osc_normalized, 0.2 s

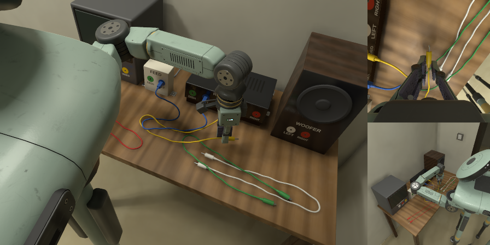R 465 -363 849, 3 -10 -99, -98 -19 -1, 11. Base. Camera -38 -296 1447, 66 8 -75, 19 -98 6

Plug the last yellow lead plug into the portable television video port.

[-0.066, 0.249, 0.166, 0.018, 0.013, 0.338, 1.00, 0.000, 0.000, 0.000]
